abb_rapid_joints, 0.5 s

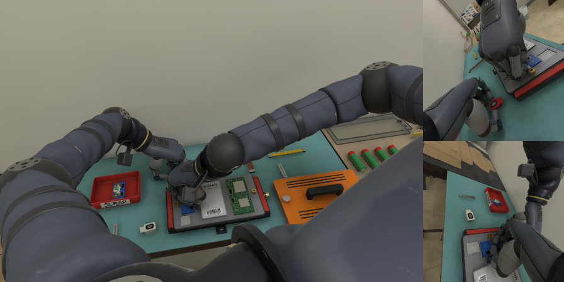R joints 70 10 -100 93 36 -57 63, 485 114 22, 0 0 -100, 79 61 0, 0, tips 18 37 105, 19 57 106, 6 43 72, -10 40 64, -21 40 58. L joints 71 22 -92 48 123 -65 -90, 598 116 0, 0 0 -100, 20 98 0, 15, tips 17 -26 107, 17 -68 108, 6 -43 74, -10 -40 66, -21 -39 60. Torso joints 753. Base. Camera 19 194 608, 72 -24 -65, -36 -93 -6
T_ROB_R: MoveAbsJ [70.0,10.2,-100.3,93.3,35.9,-56.6,63.2], vmax, fine, tool0;
T_ROB_R: g_MoveTo 0.0;
T_ROB_R: Set_thumb [17.7,37.3,104.6];
T_ROB_R: Set_index [18.9,56.5,105.8];
T_ROB_R: Set_middle [6.4,43.4,71.8];
T_ROB_R: Set_ring [-9.9,40.3,64.1];
T_ROB_R: Set_little [-21.0,39.6,57.6];
T_ROB_L: MoveAbsJ [70.6,22.4,-92.4,48.1,122.7,-65.4,-89.8], vmax, fine, tool0;
T_ROB_L: g_MoveTo 14.7;
T_ROB_L: Set_thumb [16.9,-25.9,106.8];
T_ROB_L: Set_index [17.4,-67.8,107.8];
T_ROB_L: Set_middle [6.1,-43.3,73.8];
T_ROB_L: Set_ring [-9.8,-40.3,65.9];
T_ROB_L: Set_little [-21.3,-39.2,59.6];
Set_torso [753.5];
Set_base [0.0,0.0,0.0];

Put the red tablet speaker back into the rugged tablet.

T_ROB_R: MoveAbsJ [71.1,10.5,-99.4,94.6,37.3,-57.8,62.6], vmax, fine, tool0;
T_ROB_R: g_MoveTo 2.1;
T_ROB_R: Set_thumb [17.7,34.2,106.6];
T_ROB_R: Set_index [17.9,59.5,107.8];
T_ROB_R: Set_middle [6.4,43.4,73.8];
T_ROB_R: Set_ring [-9.9,40.3,66.1];
T_ROB_R: Set_little [-21.1,38.6,59.6];
T_ROB_L: g_MoveTo 14.9;
T_ROB_L: Set_thumb [17.0,-26.2,106.9];
T_ROB_L: Set_index [17.4,-67.9,107.8];
T_ROB_L: Set_middle [6.4,-43.7,73.5];
T_ROB_L: Set_ring [-9.9,-40.3,65.2];
T_ROB_L: Set_little [-21.4,-38.7,59.1];
